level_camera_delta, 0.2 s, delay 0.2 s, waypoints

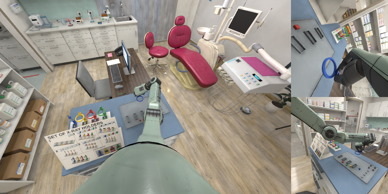R -71 771 666, -19 87 46, -94 -3 -35, 3, tips 19 39 149, 22 70 151, 8 53 84, -14 49 74. Base. Camera 895, 0 77 64, 100 0 0

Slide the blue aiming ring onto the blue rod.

R420470470500501500497t501505499i501495499m500500501r500500500 B500500500
